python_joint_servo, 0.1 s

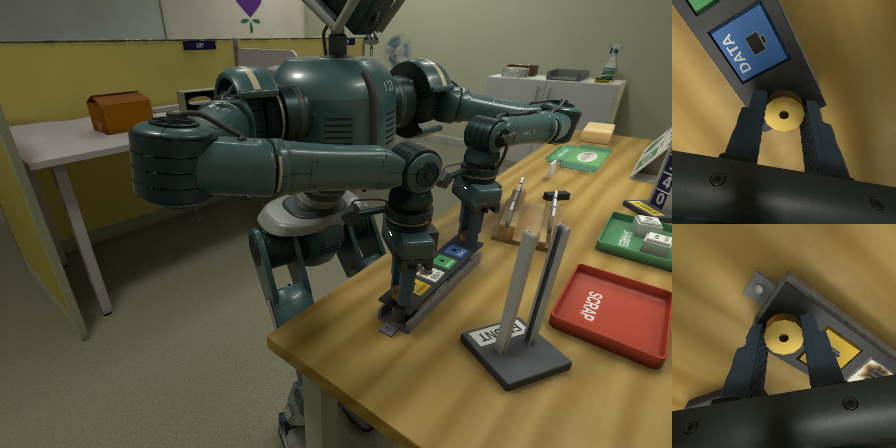R joints 95 36 -99 118 -90 82 -164, 377 -104 893, 0 0 -100, -91 42 0, 28. L joints 79 47 -84 135 83 -94 153, 306 145 892, 0 0 -100, -91 42 0, 28. Torso joints 349. Base. Camera 740 -466 1266, -75 49 -45, 55 84 0
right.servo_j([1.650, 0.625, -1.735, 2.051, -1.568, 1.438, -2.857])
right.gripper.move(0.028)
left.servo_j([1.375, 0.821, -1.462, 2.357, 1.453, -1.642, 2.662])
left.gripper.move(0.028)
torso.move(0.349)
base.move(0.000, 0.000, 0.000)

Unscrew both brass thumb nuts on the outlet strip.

right.servo_j([1.654, 0.625, -1.732, 2.052, -1.562, 1.441, -2.857])
right.gripper.move(0.042)
left.servo_j([1.379, 0.821, -1.458, 2.357, 1.461, -1.645, 2.663])
left.gripper.move(0.042)
